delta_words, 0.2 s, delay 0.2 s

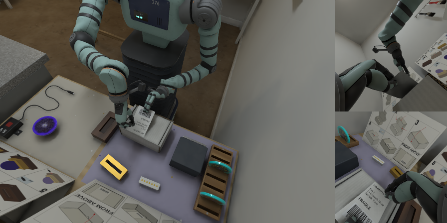R -79 577 314, 36 92 15, -29 27 -92, 0, tips 12 37 103, 18 44 105, 3 41 105. L -32 591 382, -40 31 -86, 12 95 28, 0, tips 12 -37 103, 16 -44 105, 4 -45 105. Base. Camera 704, 8 84 54, 100 -10 0

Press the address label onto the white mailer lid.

R right 16 down 36 near 11 tipaway 0t501503499i500498500m500499500 L right 2 down 11 away 2 tipaway 0t503483492i501512494m500506497 B500500500
